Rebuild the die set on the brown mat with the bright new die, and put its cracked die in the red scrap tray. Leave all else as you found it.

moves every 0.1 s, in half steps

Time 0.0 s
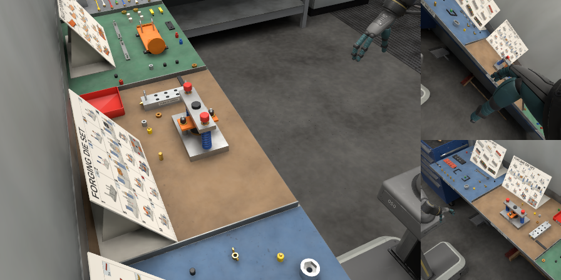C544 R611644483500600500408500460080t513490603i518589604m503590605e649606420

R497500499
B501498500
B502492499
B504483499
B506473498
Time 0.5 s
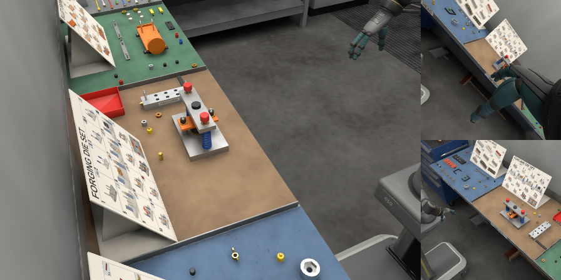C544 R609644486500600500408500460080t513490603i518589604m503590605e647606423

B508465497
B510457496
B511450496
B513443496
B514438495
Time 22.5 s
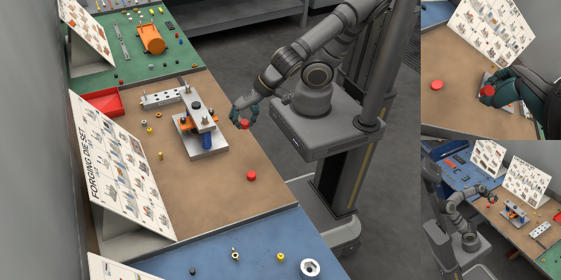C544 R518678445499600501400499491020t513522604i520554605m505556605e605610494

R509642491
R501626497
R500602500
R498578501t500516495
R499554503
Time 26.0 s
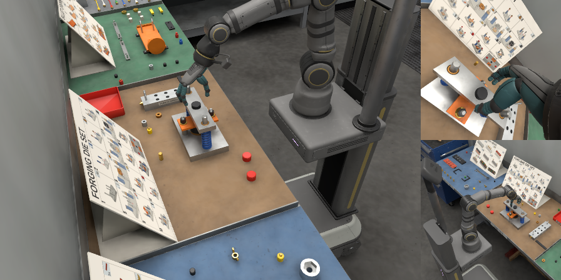C544 R481671473511599504407512466059t513503604i520575605m506576605e573605504

hold
R500500500
hold
R500504500
R498522501
R497542499
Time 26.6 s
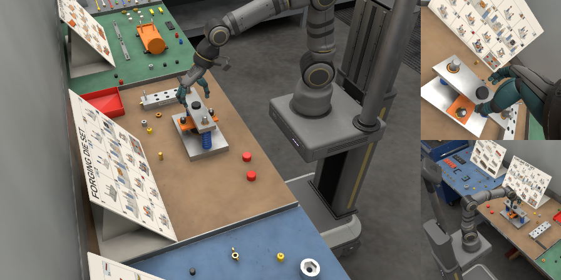C544 R481673473511599504407512466059t513503604i520575605m506576605e573605504

R497558499
R497560499
R498552501
R500540500t500504500i500498500m500497500
R500524500t500506500i500495500m500495500
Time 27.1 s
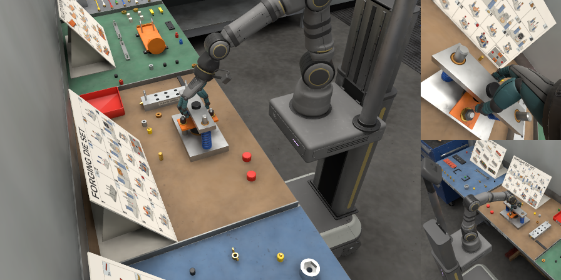C544 R481683473511599504407512466056t513505604i520574605m506574605e569605504

Rm500495500
Rt500505500i500495500m500495500
R501500502500498500500t500499500i500495500m500495500
Rt500499500i500495500m500495500
R499500503500500500500i500495500m500495500
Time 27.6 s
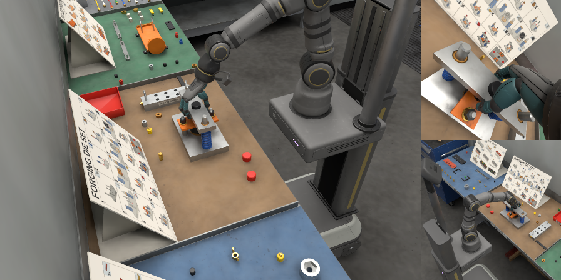C544 R481684473511599504407512466046t513507604i520567605m506566605e569605504

Ri500499500m500495500
R500500500500500500500m500495500
Ri500501500m500495500
R500500500500500500500m500495500
Rm500495500
Rt500509500i500496500m500497499
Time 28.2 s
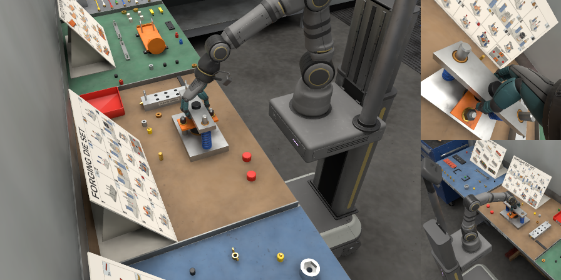C544 R481684473511599504407512466043t513507604i520567605m506559605e569605504

R501496502t501518498i499491499m500494497
R501492502t502525496i499488498m499490496
R498488501
R498484501t501523495i499488498m499488497
R498480501
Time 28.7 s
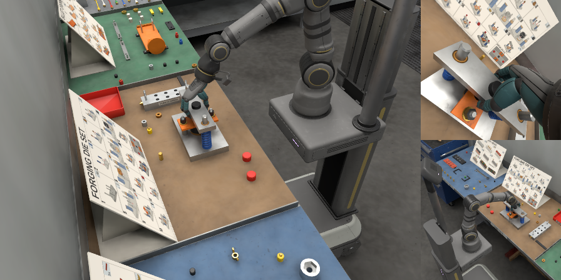C544 R481684473512599504407512466037t513511604i520564605m505558604e569605504

R498474501t501524495m500489497
R498472501
R498470501
R498460501
R500458500
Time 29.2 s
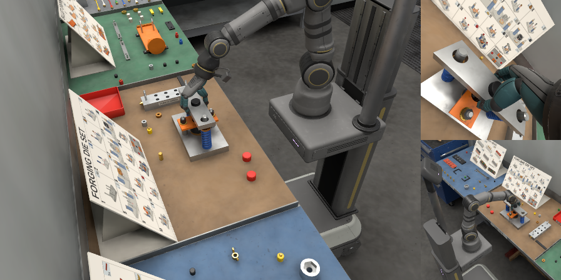C544 R481680473511599504407512466037t513511605i520564605m506558605e570605504

R500454500
R501456502
R501458502
R501460502
R498464501
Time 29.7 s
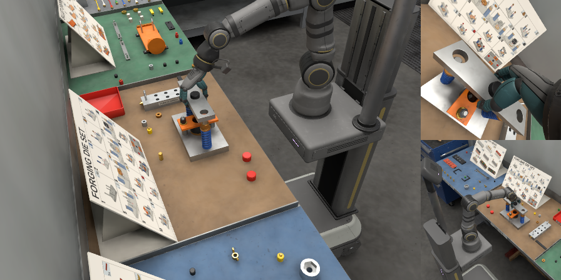C544 R481673473511599504407512466037t513511605i520564605m506558605e572605504

R498468501
R500476500
hold
hold
hold
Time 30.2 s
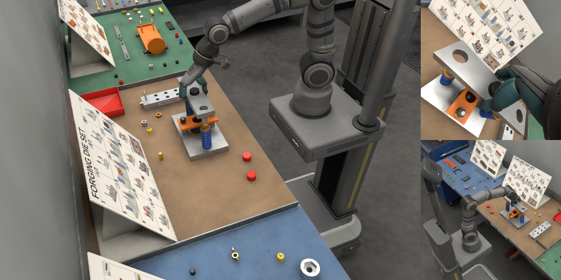C544 R481670473511599504407512466037t513511605i520564605m506558605e573605504

hold
hold
hold
R502490504
hold
hold
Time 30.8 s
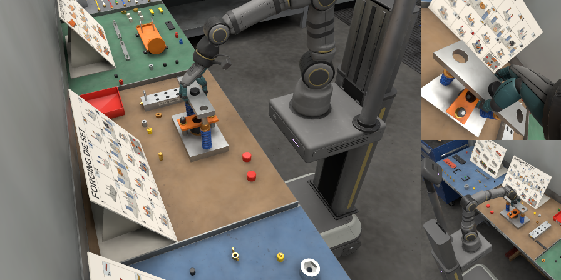C544 R481670473511599504407512466037t513511605i520564605m506558605e573605504

hold
hold
R507468492501502502500
R521450479501504502500
R548446451500508500500
R578460426502512499500
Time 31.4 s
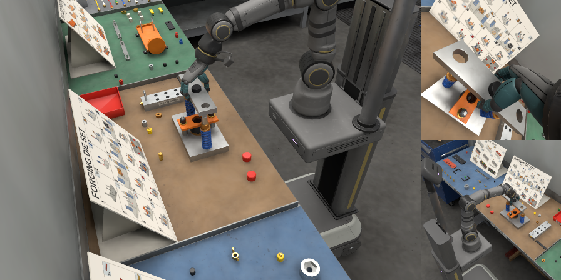C544 R484666470511599504406511468037t512511605i520564605m506558605e576604504

R599478405502516499500
R609486394502518499500
R613492392502518499500e551504485
R611498393502518499500
R607518397502518499500
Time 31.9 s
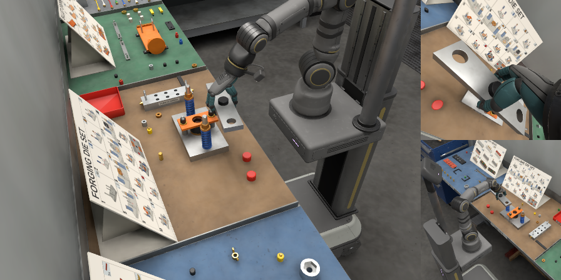C544 R505665449512599504403512479037t512511605i520564605m506558605e587605501

R597544404499520498500
R576580425499516498500
R553608449499514498500
R529620473
R513618490499506498500
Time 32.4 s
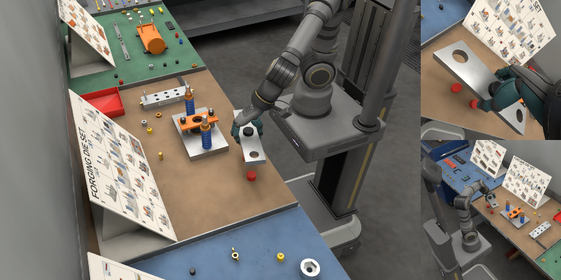C544 R520682434513599504401513490037t513511605i520564605m506558605e581604499

R504608498
R500596500
R500576500
R500558500
R499536503
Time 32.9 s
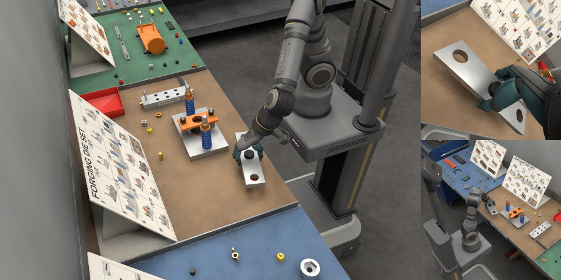C544 R520702433514599503401514491037t513511605i520564605m506558605e563607498

R499530503t501519497i499491499m499492498
Rt500506500i500497500m500497500
R499506503t500499500i500501500m500501500
R499498503t500499500i500501500
Rt500499500i500502500m500501500
Rt500499500i500502500m500502500
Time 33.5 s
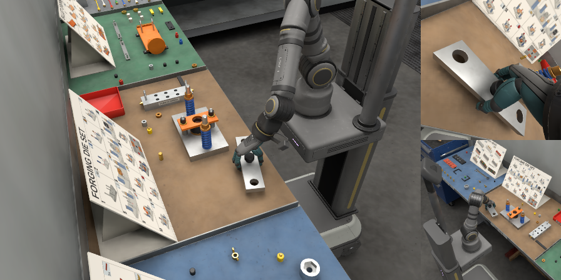C544 R520706434513599503401513491043t513508605i520567605m506560605e560608497

R496498502500502500500t500496500i500505500m500507500
Rt500491499i500510500m500517499
R498500501500500500500t500494500i500508501m500514500
Rt500498500i500504500m500508500
Rt500501500
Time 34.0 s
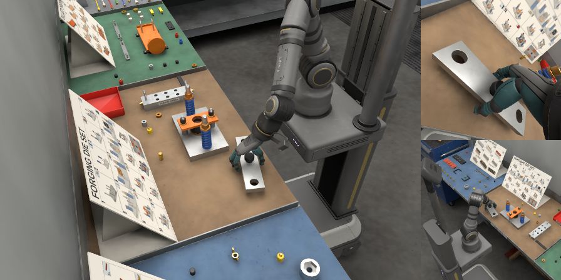C544 R520706434513599503401513491061t512502605i520575605m506576605e560608496

Rt500502500
Ri500501500
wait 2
R499482503
R499462503
R498444501
R498436501
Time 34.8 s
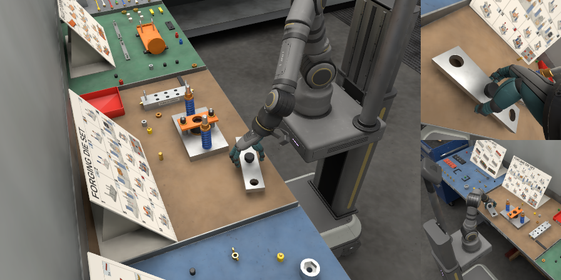C544 R520700434513599503401513491060t512503604i520576605m506576605e564607498

R498440501
R498450501
R500466500
hold
hold
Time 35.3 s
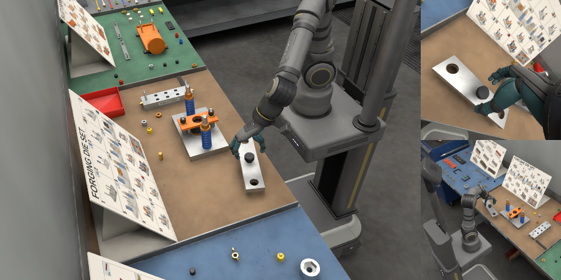C544 R520692434513599503401513491060t512503605i520576605m506576605e571605499

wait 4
R496500502
hold
hold
R496498502
hold
hold
hold
Rm500499500
Rt500497500i498504500m499489497
Rt500492500i496509500m498471485
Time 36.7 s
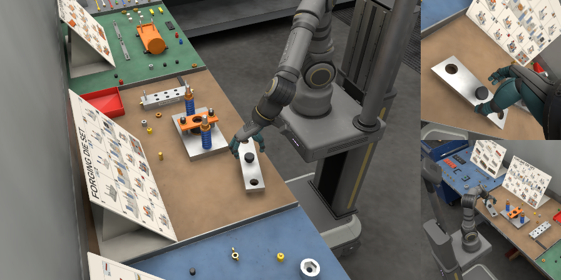C544 R520692434513599503401513491059t512502605i519577605m505573605e571605499

Rt500488499i494511499m499466469
Rt500490498i495508498m501474466
Rm501489476
hold
Rt500499500m500499494
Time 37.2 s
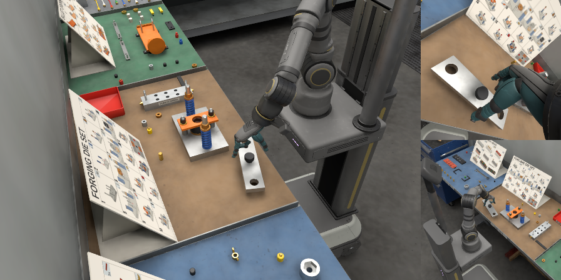C544 R520692434513599503401513491058t512490603i513586605m505537567e571605499

Rm500500496
hold
R498498501t500505501i499499500
R497478503500512500500t500513501i499493500
R494454507500526500500t500516501i500489500
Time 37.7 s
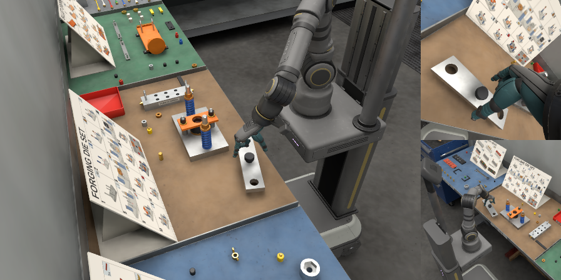C544 R520691434513599503401513492052t513495604i512582606m505537563e572605499

R488432517500544500500t500513500
R480422529499558498500t500513500i500491499
R476434538499568498500t500513500i500489500
R475450540499574498500t500511500i500488500
R475468540499574498500t500503500i500497500
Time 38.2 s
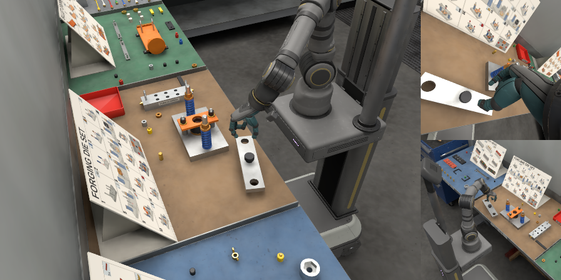C544 R516678439514599497406514531022t512516604i513564605m505537563e574605499

R472480544500574500500t500497500i500499500
R469486547500574500500t500502500i500496500e453506502
R467492553500574500500t501506499i501492499m500500499
R465496554499576498500t500501500i500499500m501500500
R464498556499574498500t500501500i500499500
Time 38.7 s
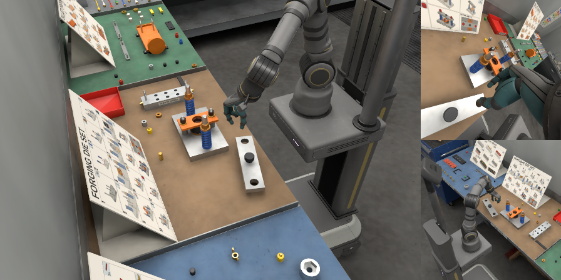C544 R510675448510599489434515574016t513519604i513559605m505537562e566606500

R464500556499574498500t501508498i501491498m500500499
R463500559500574500500t500501500i500499500m499500500
R463500559500574500500
R463500557500574500500i499505501m500500501
R464500556500574500500
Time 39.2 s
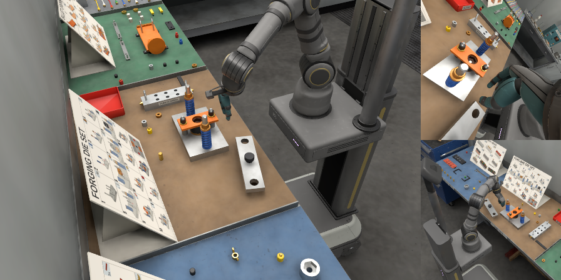C544 R503675460504599484480516597015t513520604i513558605m505537562e559608501

R464500556500574500500
R464500556500574500500
R464500556500574500500
R464500556500574500500e463518515
R465504554500574500500
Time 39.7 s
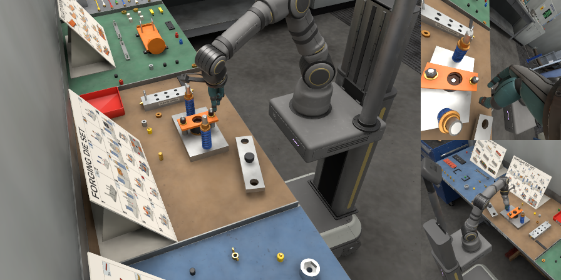C544 R496675471495599484531517593016t513519604i513559605m505537563e552611502

R471512547498568501500
R478524534501556502500
R488524521500538500500
R493516510
hold
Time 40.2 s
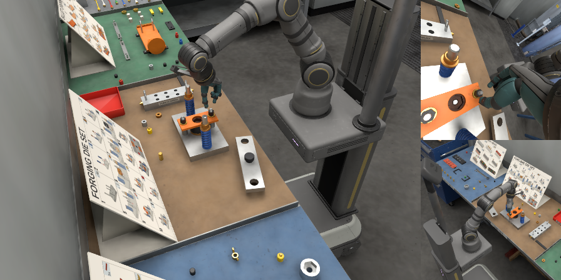C544 R492679478490599487563517576016t513519604i513559605m505537563e547614504

hold
hold
R498516501500498500500
R498532501500496500500
R498542501
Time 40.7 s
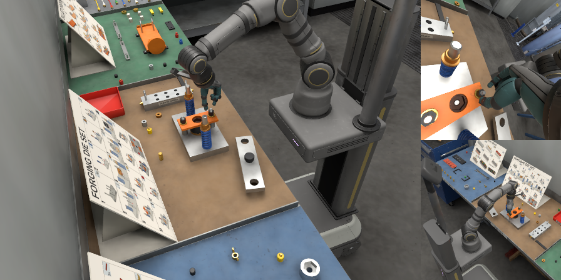C544 R492682478490599487562517576016t513519604i513559605m505537563e546614504

R500540500500496500500
R500532500
R500524500t500503500i500498500
R499516503t500505500i500495500
hold
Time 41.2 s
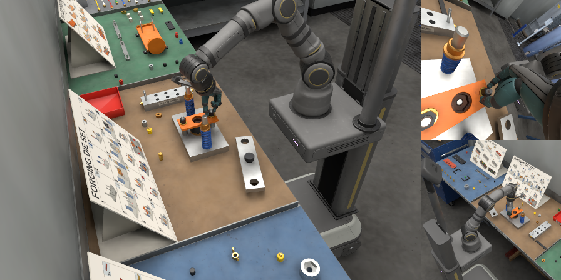C544 R492688478490599487561517577011t513522604i513556605m505537563e544615504

Rt500504500i500495500
Rt500503500i500495500
Rt500503500i500495500
Rt500503500i500499500
Ri501495499
Rt501508498i502489497m500500498
Rt501514495i503483494m500500497
Rt501515494i503483493
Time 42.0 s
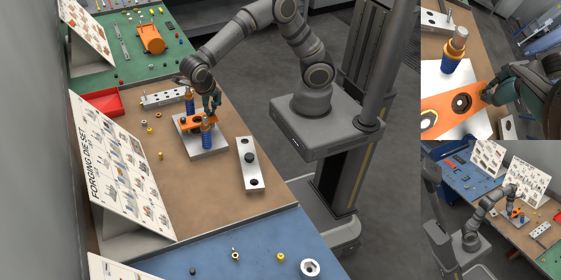C544 R492688478490599487561517577005t513527604i514552606m505537560e544615504

Rt501516494i503482493m500500497
Rt501516495
R498500501498474501500m500500497
R496500502498428501500e525484506
R496500502498382501500
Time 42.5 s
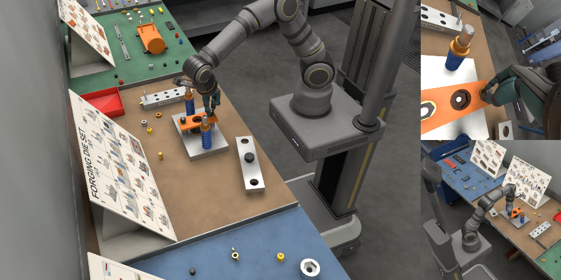C544 R492688478493598484545517588005t513527604i515551606m505537557e546614504

R495500503498356501500m500500498
R496500500501348502500
R496498500501346502500
R497498497501344502500t502517494m500500498
R497500497500344500500
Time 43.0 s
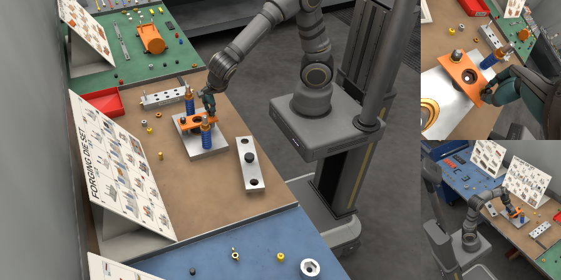C544 R492688478510598485445518581005t513527604i515551606m505537554e562607505

R497500497500348500500
R499500498500354500500t503516494m500501499
R499500498500362500500
R499500498498368501500
R499500498498372501500
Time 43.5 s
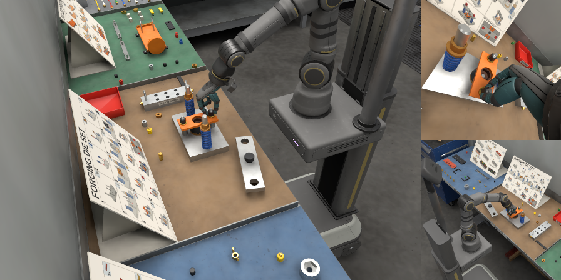C544 R492688478518598501402518498005t515527604i515552606m505538553e577604502

R499500498498372501500
R501500497498368501500
R501500497497364499500
R502500499497356499500
R502500499497350497500
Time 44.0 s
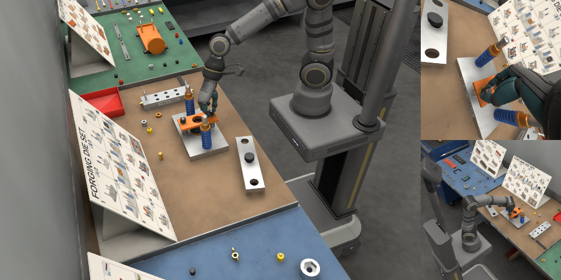C544 R492688478509598516444518419005t516527604i515552606m505538553e571605505

R504500500498344496500e409522536
R504498500498344496500
R503498503498344496500
R503498503498344496500
R502500504499344498500
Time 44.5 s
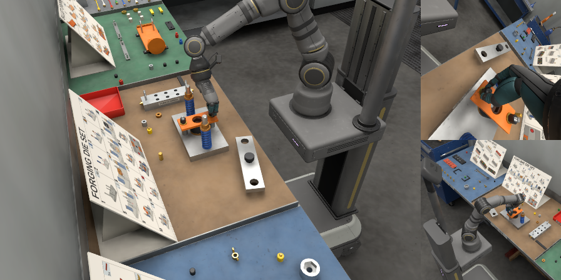C544 R492688477492598516547518413005t515527604i515552606m505538553e553610512

R503500505499346498500
R501500506500346500500
R500498504500372500500
R498498505500418500500
hold
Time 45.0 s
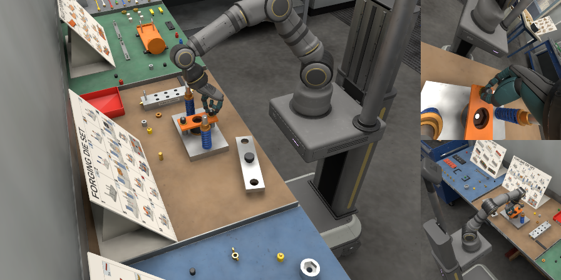C544 R492688478483599503597517481005t514527604i515552606m505538553e542617511

hold
hold
R498500501
R498500501500500500500
hold
hold
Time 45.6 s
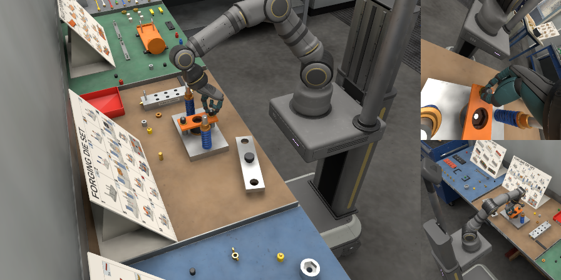C544 R492688478483599503597517485005t514527604i515552606m505538553e541617511

Rt503515495
Rt503513496i500484494
Rt501505498i500493498
R499500503500504500500t499500500i501500500
Rt500499500i502501500
R498500501501506502500t500498500i501501500
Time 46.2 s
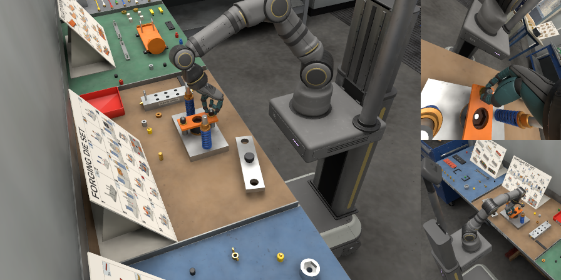C544 R492688478483599503597517484007t514526604i515554606m505538553e541617511

R498500501501538502500t500498500i500502500
R499498498500582500500t500496500i500504500
R497498499500622500500t500495500i499506499m500499504
R497498497500640500500t499495500i498504499m500498506
R497498497500646500500m500499506
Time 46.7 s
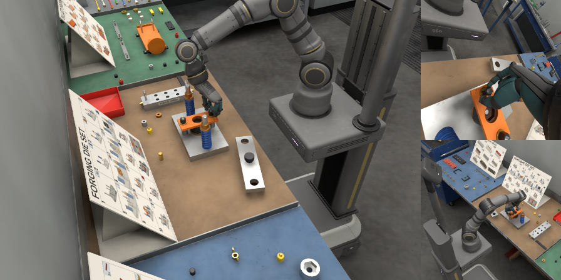C544 R492688478488598513567518428015t513520604i514560605m505536557e546614512

R497498497498646501500i498500500m500500505
R497498499498646501500m500501504
R496500502498646501500
R496500502500646500500
R495500503500646500500
